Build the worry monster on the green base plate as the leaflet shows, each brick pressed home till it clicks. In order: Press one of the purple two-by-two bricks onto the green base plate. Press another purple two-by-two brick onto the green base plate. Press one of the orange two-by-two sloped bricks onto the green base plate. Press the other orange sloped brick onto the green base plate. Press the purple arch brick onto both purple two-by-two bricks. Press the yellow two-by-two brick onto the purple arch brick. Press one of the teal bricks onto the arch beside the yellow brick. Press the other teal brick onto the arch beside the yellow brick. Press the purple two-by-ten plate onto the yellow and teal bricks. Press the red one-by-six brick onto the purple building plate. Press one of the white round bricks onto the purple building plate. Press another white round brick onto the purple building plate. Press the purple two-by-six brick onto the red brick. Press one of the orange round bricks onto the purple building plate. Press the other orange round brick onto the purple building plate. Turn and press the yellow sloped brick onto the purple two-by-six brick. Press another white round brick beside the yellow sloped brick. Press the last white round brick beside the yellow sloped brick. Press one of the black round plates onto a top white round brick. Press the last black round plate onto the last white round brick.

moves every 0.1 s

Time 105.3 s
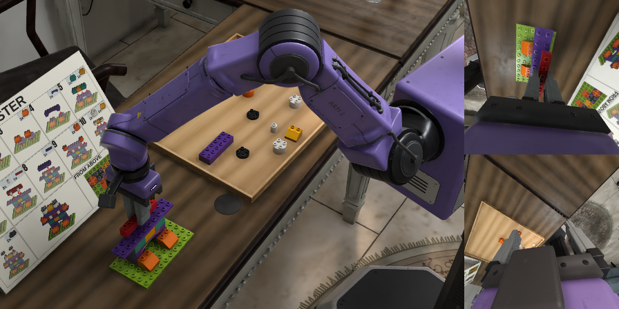C545 R572693637500600500598500520094e641652590 L450744452500600500416500555014e516638445

L501506499
L501508499501498499500
L500508499
L499505499
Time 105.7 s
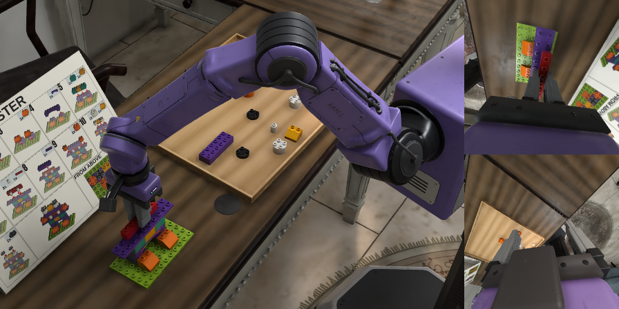C545 R572693637500600500598500520094e641652590 L450745451501600501416500554014e515639444

L499503498500500500500
L501502498
L503502499
L503502502
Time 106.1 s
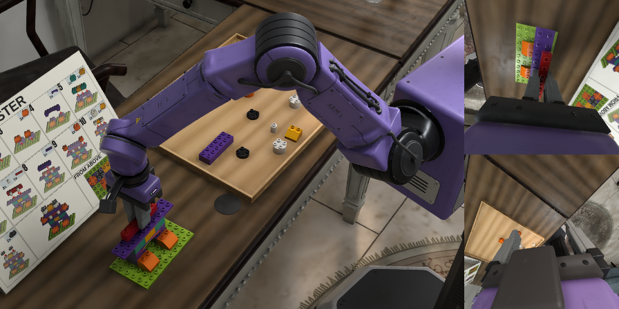C545 R572693637500600500598500520094e641652590 L450746451501600501415500553014e515639444

L501502504
L498502504
L496503502
L497506500
